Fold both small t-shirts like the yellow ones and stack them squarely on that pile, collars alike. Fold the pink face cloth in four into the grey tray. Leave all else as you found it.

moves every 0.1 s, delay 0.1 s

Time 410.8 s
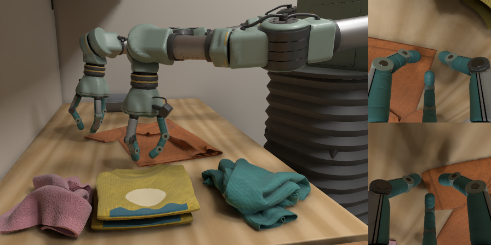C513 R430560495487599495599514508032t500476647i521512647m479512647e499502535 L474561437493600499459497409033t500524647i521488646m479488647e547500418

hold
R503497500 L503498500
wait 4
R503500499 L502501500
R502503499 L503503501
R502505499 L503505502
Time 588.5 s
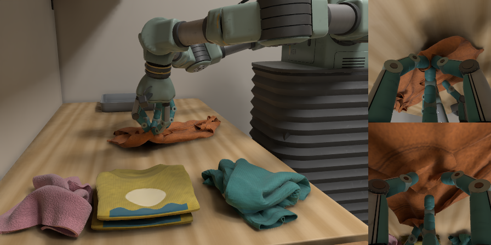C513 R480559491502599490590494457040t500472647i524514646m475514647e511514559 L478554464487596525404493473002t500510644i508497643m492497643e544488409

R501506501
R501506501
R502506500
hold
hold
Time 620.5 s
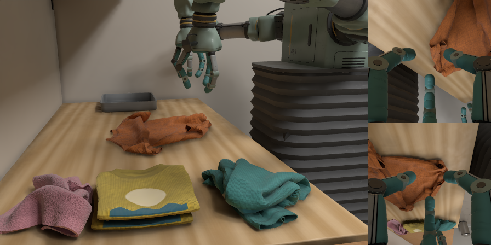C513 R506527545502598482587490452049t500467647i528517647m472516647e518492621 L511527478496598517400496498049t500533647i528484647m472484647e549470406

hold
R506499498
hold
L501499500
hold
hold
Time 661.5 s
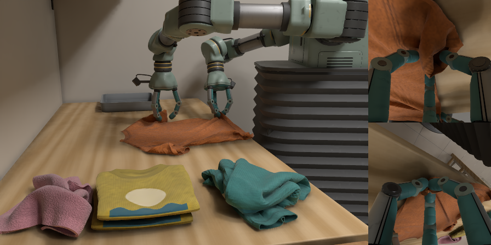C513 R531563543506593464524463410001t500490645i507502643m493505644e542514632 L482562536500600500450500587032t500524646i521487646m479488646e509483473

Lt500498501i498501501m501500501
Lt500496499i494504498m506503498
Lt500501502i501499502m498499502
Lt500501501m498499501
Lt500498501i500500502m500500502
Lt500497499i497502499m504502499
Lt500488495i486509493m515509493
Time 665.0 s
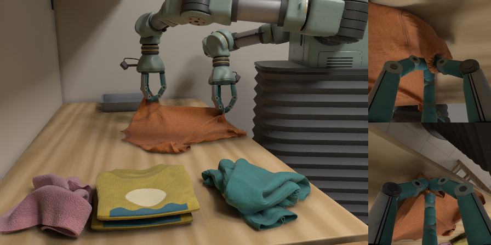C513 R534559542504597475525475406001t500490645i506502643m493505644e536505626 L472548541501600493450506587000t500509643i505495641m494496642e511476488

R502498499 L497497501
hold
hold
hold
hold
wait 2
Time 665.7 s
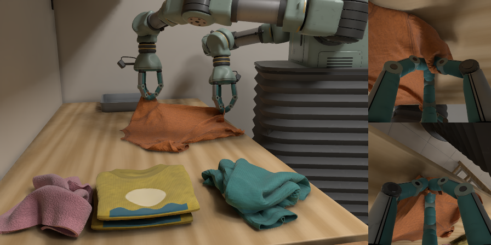C513 R534558542504597476525476406001t500490645i506502643m493505644e535504625 L470547542501600492450508586000t500509643i505495641m494496642e512476492

R501499498
hold
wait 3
R503497498501500500500 L503496494501500500500
R505495497502500501500 L505494490502500500500
R506493495504500501500 L507493487503500500500
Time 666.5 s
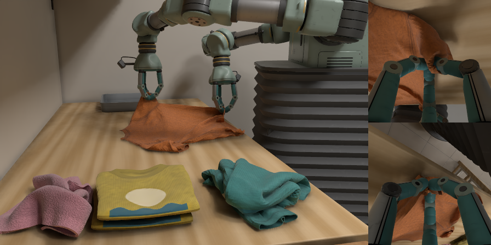C513 R534558542505597477525476406001t500490645i506502643m493505644e534504625 L470547542501600492450508586000t500509643i505495641m494496642e512476492

R506493495504500501500 L508493486504500501500
R506493494505500501500 L508494485504500501500
R506494495505500501500 L507494484505500501500
R506494494505500501500 L508494484505500500500
R507494494505500501500 L508494483505500501500
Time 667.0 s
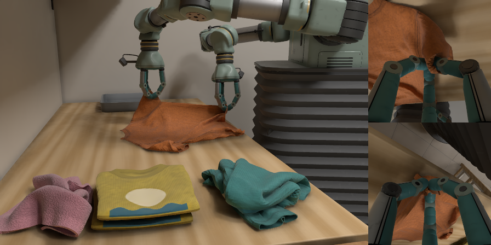C513 R536556540503598482525482405001t500490645i506502643m493505644e531499620 L472545536500600497450503587000t500509643i505495641m494496642e510473480

R507494493505500501500 L509495482505500501500
R508495492506500501500 L509496480505500501500
R508496491506500501500 L509497480506500501500
R507497491507500501500 L509498479506500501500
R506498490507500501500 L509499478507500501500
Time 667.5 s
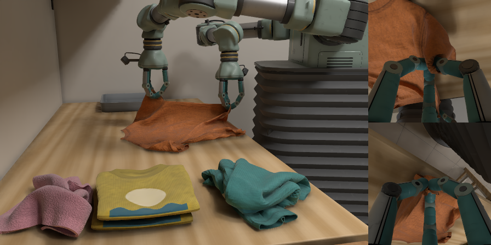C513 R539554537502599490525490404001t500490645i506502643m493505644e526493612 L475543529499600504450496587000t500509643i505495641m494496642e510472466

R507499490508500501500 L509501477507500501500
R507500489509500501500 L509504478508500501500
R507502489509500501500 L509507478508500501500
R506503489510500500500 L509510478508500501500
R505504490509500500500e495495468 L508511478508500502500
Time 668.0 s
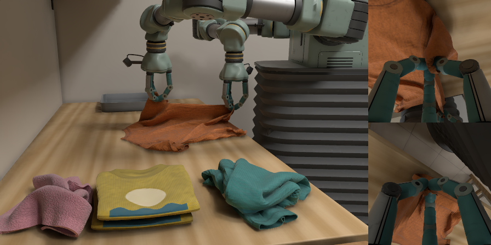C513 R541555533501600502525502403001t500490645i506502643m493505644e522487599 L478545520498599515450486586000t500509643i505495641m494496642e512475450

R505504490509500500500e496495468 L507511480508500502500
R505504490508500500500e497497471 L507511481508500502500
R505504491507500500500e498498474 L506511483507500501500
R504504492506500501500 L506511483507500501500
R504504493505500501500 L505510485507500501500
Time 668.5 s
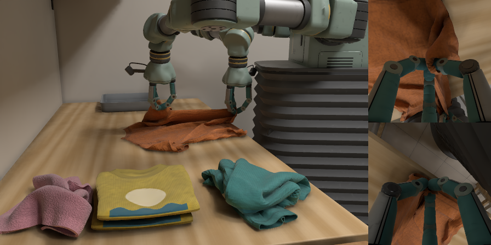C513 R543557529501599515525514404001t500490645i506502643m493505644e520484585 L481550512495596527451475583000t500509643i505495641m494496642e516481435

R504504493504500501500 L506509486507500501500
R504504494504500500500 L505509488506500501500
R503504494504500500500 L505509489505500501500
R502504495504500500500 L504509490505500502500
R502504495503500500500 L503508491505500502500
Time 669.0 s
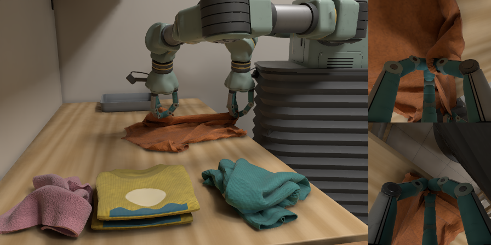C513 R544559526501598522525521405001t500490645i506502643m493505644e520483577 L482554506494593535451467581000t500509643i505495641m494496642e520487425

R502503496503500500500 L503508491505500501500
R503503496503500500500 L503507492504500501500
hold
hold
L501499500
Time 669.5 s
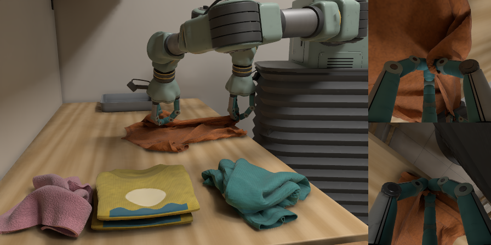C513 R544561524501596526525525407001t500490645i506502643m493505644e520483571 L483558502493591542452460578000t500509643i505495641m494496642e524492419

R501499501
hold
hold
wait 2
R501499502 L501499502
hold
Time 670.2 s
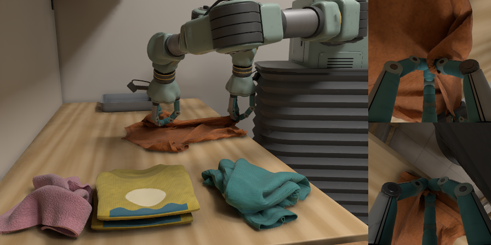C513 R544561524501596526525525407001t500490645i506502643m493505644e520483571 L483558502493591542452460578000t500509643i505495641m494496642e524492419

hold
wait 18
R501501500 L501500501
R502503499 L501502501
R502504499 L501504500
R502504499 L501505500
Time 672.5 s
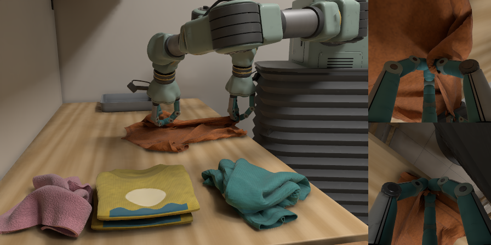C513 R544561524501596526525525407001t500490645i506502643m493505644e520484571 L483559502493591542452460578000t500509643i505495641m494496642e524492419

hold
R501501500
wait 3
Rm525485479
R501499500t500519488i477488483m523486482 Lt500487493i485510490m516510489
Rt500510494i488495492m512492492 L502499500t500491496i490508494m511507493
R501498499t500496500i504504501m496502501 Lt500493496i492507495m509506494
Rt500491501i510508503m490505502 Lt500500499i500502499m501501499
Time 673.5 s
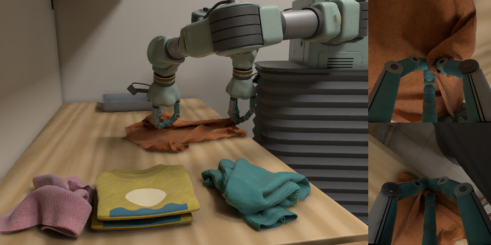C513 R544563523501596526525525407001t500489645i507502643m493505644e520485570 L483560502493591542452460578000t500510644i505495642m494496642e524493419

Rt500491502i511509504m489506503 L501498500t500508502i509496503m491496503
Ri509506503 L501498500t500510503i513494504m488493504
Rt500498501i504502501m497501501 Lt500510503i512494504m489493504
Ri501500500 Lt500505501i507496502
Ri499499500 Lm497499501
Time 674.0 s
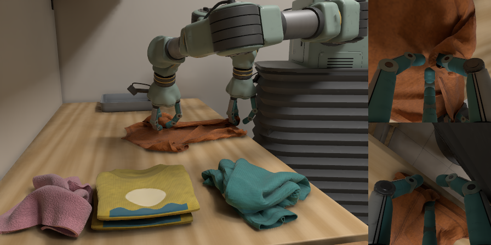C513 R544562523501596526525525407024t500480647i517510647m483510647e520485570 L483560502493591542452460578021t500519646i516491646m484491646e524493419

Lm499500500
Rt500498500i502501500m498501500 Lt500503500i503499500m497499500
hold
R501499500
Lm499499500
hold
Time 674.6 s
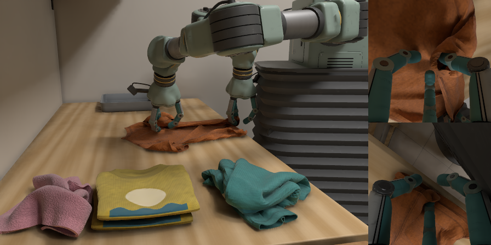C513 R544562523501596526525525407027t500478647i519511647m481511647e520485570 L483560502493591542452460578031t500524646i521489646m479489647e524493419

hold
R501496501 L502496499
R502494500t500499500m499501500 L502493497t500501500i500499500
R502492499499499500500 L502491495499500500500
R502491499i501501500m499501500 L502490495i501499500m499499500
R502490499 L502490495498500499500
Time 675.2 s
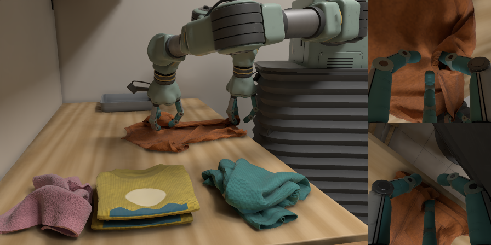C513 R545561523501597526526525407029t500477647i519511647m480511647e520484569 L483559500493591541452461578032t500525646i521488646m479488647e525492418

R502489499499500500500t500499500i502501500m499501500 L502489495t500501500
R502489498e499497504 L502488496498500500500
R502488497498500500500t500498500m498501500 L502487496498500500500m499500500
R501488497 L502486497498500500500i501500500
R501487497498500500500m499500500 L502486497497499499500
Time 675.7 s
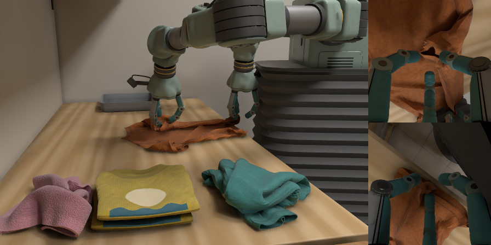C513 R545557521501597524526523406033t500476647i521512647m479512647e520481570 L484554498493592539452463579035t500525646i522487646m478487647e525489417

R501486497497500500500 L501485499496494498500
R500485496496500499500 L501485501495487496500t500501500i501499500m499499500
R500484496495500499500 L501484502494482495500
R499484495494500499500 L501484503494480494500
R498485495494500499500 L501484503494480493500
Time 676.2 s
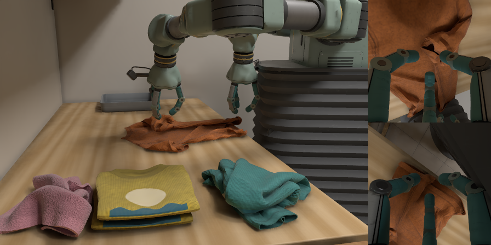C513 R545551519502598519526517405034t500475647i521512647m478512647e520477572 L484548497492595531436471572037t500526646i523487646m477487647e524483419

R497485495494500499500 L501484504494480493500t500501500
R497486495494500499500 L501484505494480494500
R497486494494500499500t500499500i501501500 L501485505494481494500
R497487494494500499500 L500486505495482495500
R496487494495501499500 L500487506495484495500i501500500m499500500
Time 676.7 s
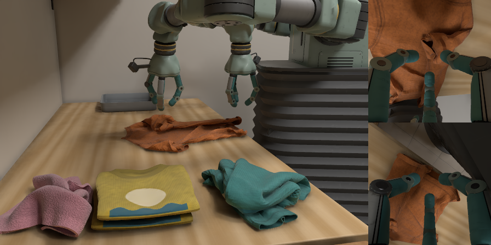C513 R543546517503599511526510404034t500475647i522513647m478512647e520476576 L484543499494597522418483554038t500527646i523486646m477487647e521478424

R496488495496500499500 L500488506495485495500
R496489495496500499500 L500489507495486496500
R497490496496500499500 L500490507496487496500
R497491496496500499500 L500491507497488496500
R497491496496500499500e499507507 L500491506497489496500
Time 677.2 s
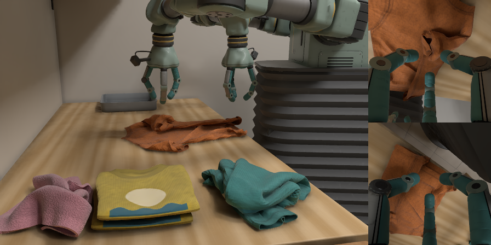C513 R541541514504600504526503404035t500474647i522513647m478512647e520475578 L483539501496599514407491536039t500527646i524486646m476487647e519474430

R497492496 L500492506497490497500
R498495498498500500500 L501494505497493498500
hold
hold
hold
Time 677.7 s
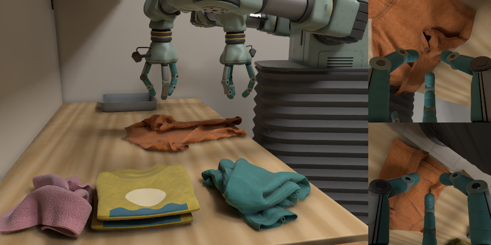C513 R540539513505600501526500403035t500474647i522513647m478512647e520476580 L483537502499599510404496526039t500527646i524486646m476487647e517472434

L503499504500496500500
L505500508500492500500
L507502512499488499500
L507504513499486499500
L508507514499483498500
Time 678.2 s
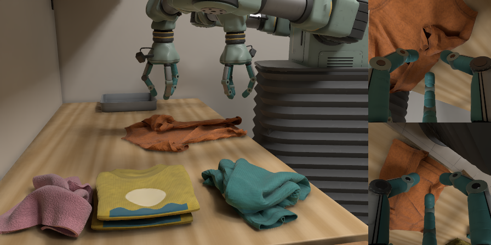C513 R540539513505600501526500403035t500474647i522513647m478512647e520476580 L484537505498600510401497517039t500527646i524486646m476487647e517472436

L508509514499481498500
L508513514499479498500
L507515513498479498500
L507517511498479498500
L506518509498479498500
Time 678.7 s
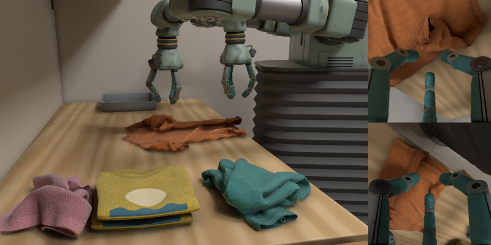C513 R540539513505600501526500403035t500474647i522513647m478512647e520476580 L487543510499600507401500489039t500527646i524486646m476487647e514476440

L505518507499481499500
L505518504499483499500
L504516503500485499500
L503516502500487499500
L502510502
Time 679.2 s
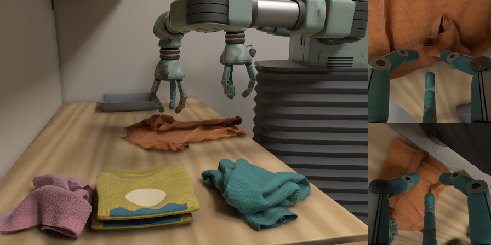C513 R540539513505600501526500403035t500474647i522513647m478512647e520476580 L489550512499600506407502463039t500527646i524486646m476487647e513481443

hold
L501500501
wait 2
L501503500
L501507500
L501512500
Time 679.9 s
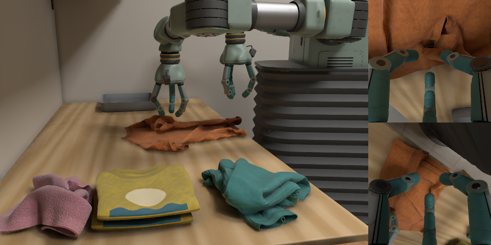C513 R540539513505600501526500403035t500474647i522513647m478512647e520476580 L489553512499600506409502459039t500527646i524486646m476487647e513484443

L501515501499499501500
L502515501
L502513501
L502507501500500500500
L501503501
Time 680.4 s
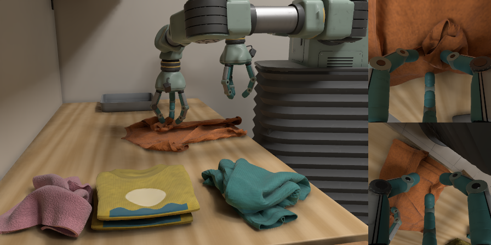C513 R540539513505600501526500403035t500474647i522513647m478512647e520476580 L489559512499600505409501458039t500527646i524486646m476487647e512488444

hold
hold
hold
Lt500496499i494503498m507503498
Lt500486495i482510492m519511491
Lt500477489i471516483m529517482
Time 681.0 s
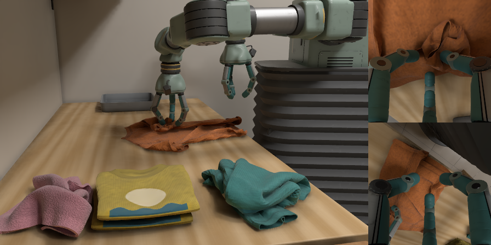C513 R540539513505600501526500403035t500474647i522513647m478512647e520476580 L489560512499600505409501458033t500525646i521488646m479488646e512488444

Lt500478489i474515484m526515483
Lt500484493i482510489m518510489
Lt500489495i486507492m514507492
Lt500486493i483509489m517509489
Lt500484491i481510487m519510487
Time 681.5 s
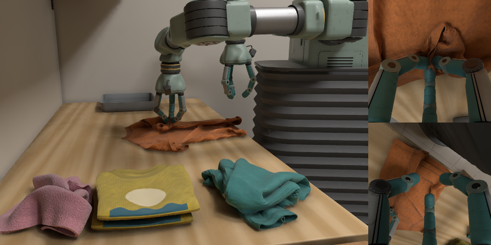C513 R540539513505600501526500403035t500474647i522513647m478512647e520476580 L489560512499600505409501458002t500512642i508497640m493497640e512488444

Lt500483491i480510487
Lm520511486
Lt500482490i479511485m521511485
Lt500482489i479512484
Lt500481489
Lm522512484
Li478512483
hold
Lt500481488m522513483
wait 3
L499492499500501500500
L496486497501503501500
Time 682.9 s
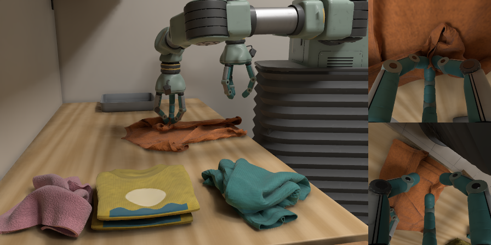C513 R540539513505600501526500403035t500474647i522513647m478512647e520476580 L489560512499600505409501458002t500511644i507496642m494497642e512488444

L494480495501504501500
L493480494502505501500
L493481494502505501500
L491484493502506501500
L491490491503506500500
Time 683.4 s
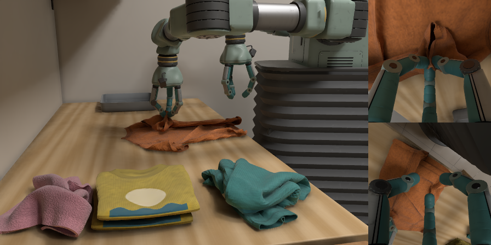C513 R540539513505600501526500403035t500474647i522513647m478512647e520476580 L486554510498600507407501463002t500511644i507496642m494497642e513485441

L489495490503507499500
L487498488504508499500
L486499487504509498500
L486498486505510498500
L487498486505510498500
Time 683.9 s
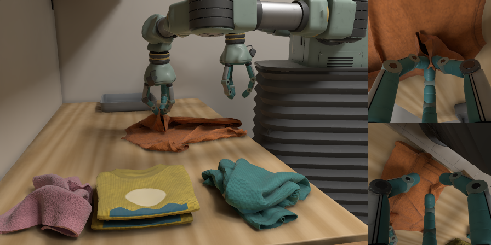C513 R540539513505600501526500403035t500474647i522513647m478512647e520476580 L481552506500599512404504473002t500511644i507496642m494497642e515484438

L488498487506510499500
L489499488506510500500
L491501489506509500500
L493502490507508501500
L495504491507507501500
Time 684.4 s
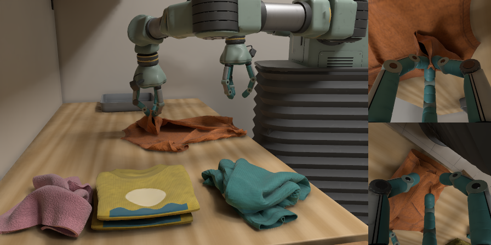C513 R540539513505600501526500403035t500474647i522513647m478512647e520476580 L476552501505598520401507488002t500511644i507496642m493497642e516486434

L496505493507507501500
L497506494507506501500
L497507495507505501500
L498507496506505501500
L499507496505505501500
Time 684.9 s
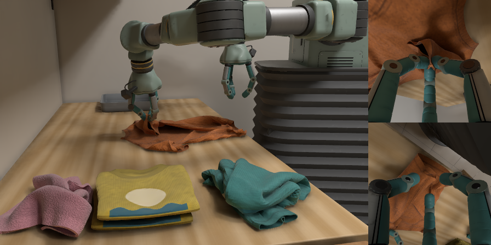C513 R540539513505600501526500403035t500474647i522513647m478512647e520476580 L473554497506595530400507498002t500511644i507496642m494497642e518490429

L500506497505504501500
L501505498504504501500
L501503499
hold
hold
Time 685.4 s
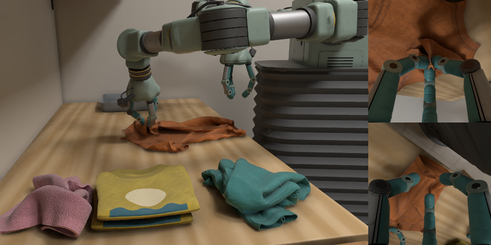C513 R540539513505600501526500403035t500474647i522513647m478512647e520476580 L473557496507593535400506505002t500511644i507496642m493497642e519493427

L501499501
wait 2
L504497504500499501500
L506496507
L509495510500498502500
L511495511500498502500
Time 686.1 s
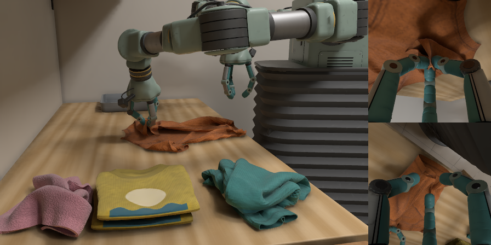C513 R540539513505600501526500403035t500474647i522513647m478512647e520476580 L473557497507593536400505504002t500511644i507496642m493497642e520493427

L513496512500498502500
L514496511500497502500
L514498511501496501500
L515500509501495500500
L514503508502495499500
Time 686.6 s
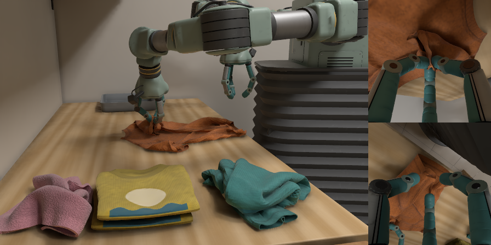C513 R540539513505600501526500403035t500474647i522513647m478512647e520476580 L478556501503593536400503500002t500511644i507496642m494497642e520493425

L514504507502495498500
L512505505502496498500
L510504504501497499500
L507502502501498500500
hold
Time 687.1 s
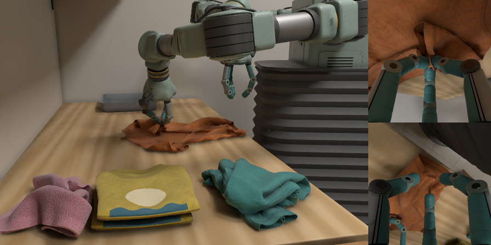C513 R540539513505600501526500403035t500474647i522513647m478512647e520476580 L483558504502592538400505494002t500511644i507496642m494497642e522496424

hold
L501499501
hold
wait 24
R499502498500503501500
R496506495500505501500t500501500i500499500
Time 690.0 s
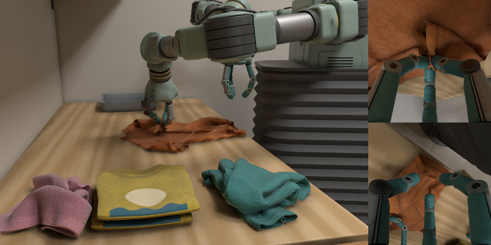C513 R540539513505600501526500403035t500474647i522513647m478512647e520476580 L483559504502592539400505493001t500511644i507496642m493497642e522496423

R494511493500508501500
R493514492499510502500i499499500m501500500
R492519492499512502500
R492523492499513503500t500502499i498499499
R493527493500513503500i499500500m501499500
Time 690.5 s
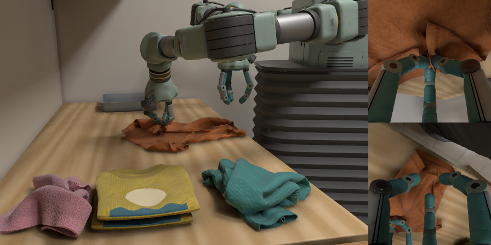C513 R537544510503600500515500401033t500475647i522512647m479512647e520479577 L483559504502592539400505493001t500511644i507496642m493497642e522496423

R495528494500513503500
R496529496
R497528498499505501500e500530500
R498526500
R499523500
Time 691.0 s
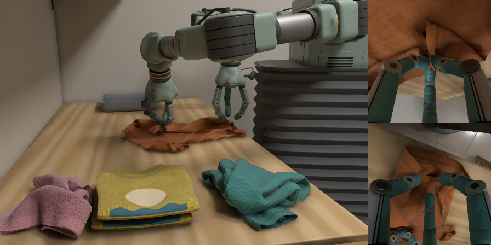C513 R534556507500600500500500400031t500477646i521512647m480512647e519487575 L483559504502592539400505493001t500511644i507496642m493497642e522496423

R500515500
hold
hold
hold
hold
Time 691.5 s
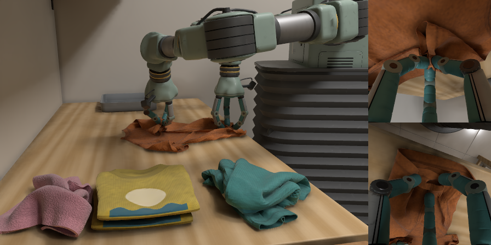C513 R534563507500600500499500400031t500477646i521512647m480512647e520494575 L483559504502592539400505493001t500511644i507496642m493497642e522496423

hold
R501499501
hold
R501500501
hold
R501500501
R501500501i499499500m501500500
Rt500505498i492496497m507496497
Rt500515494i480489490m519489490
Rt500523489i471483481m529484481
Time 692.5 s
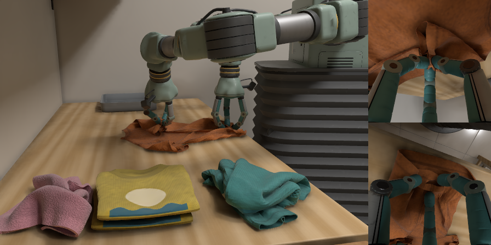C513 R534563507500600500499500400023t500480645i517510646m483510645e520494575 L483559504502592539400505493001t500511644i507496642m493497642e522497423

R501500501t500519490m524486484
Rt500508497i487494493m513494493
Rt500503499i493497497m508497497
R501500501t500500501i497500500m504499500
Rt500499502i499501501m502501501
R501500501t500498502i501502502m500502502
